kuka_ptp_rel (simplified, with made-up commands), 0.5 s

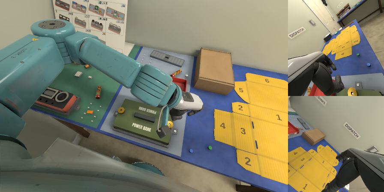R joints -8 75 76 125 94 -112 22, 314 -453 313, 0 0 -100, 100 0 0, 96, tips 15 -12 123, 21 106 124, 4 106 125. L joints 91 22 -94 130 45 -65 60, 357 -57 90, 2 -8 -100, -55 83 -8, 9, tips 18 -30 107, 18 -65 108, 7 -44 74. Torso joints 252. Base. Head 18 57. Camera 158 22 470, 52 17 -84, 31 -95 0

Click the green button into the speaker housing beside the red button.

R: PTP_REL {A1 0.05, A2 0.14, A3 0.04, A4 -0.03, A5 0.09, A6 -0.04, A7 0.10}
L: PTP_REL {A1 -2.83, A2 -20.37, A3 -1.37, A4 -13.32, A5 -3.53, A6 -3.30, A7 3.98}
L: GRIP(9.1)
